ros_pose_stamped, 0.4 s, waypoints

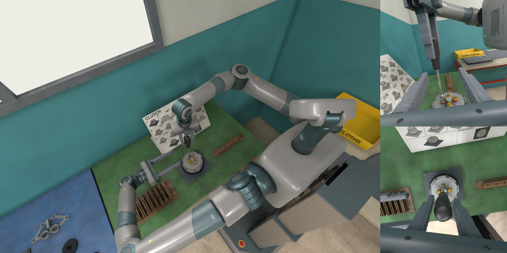R 450 245 269, 0 0 -100, -31 -95 0, 44. L 430 348 231, -5 -100 -3, -100 5 0, 70. Base. Camera -1 473 1065, 53 -30 -80, -57 -82 -8
right_pose: {position: {x: 0.4497, y: 0.2453, z: 0.2689}, orientation: {x: 0.988, y: -0.157, z: 0.000, w: 0.001}}
right_gripper: {position: 0.0439}
left_pose: {position: {x: 0.4304, y: 0.3484, z: 0.2309}, orientation: {x: 0.496, y: -0.520, z: 0.481, w: 0.502}}
left_gripper: {position: 0.0702}
base: {forward: 0.0000, left: 0.0000, turn_left: 0.000}

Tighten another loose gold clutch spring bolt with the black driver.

right_pose: {position: {x: 0.4492, y: 0.2450, z: 0.2691}, orientation: {x: 0.993, y: -0.114, z: 0.003, w: 0.000}}
right_gripper: {position: 0.0000}
left_pose: {position: {x: 0.4302, y: 0.3485, z: 0.2309}, orientation: {x: 0.496, y: -0.520, z: 0.481, w: 0.502}}
base: {forward: 0.0001, left: 0.0000, turn_left: 0.000}
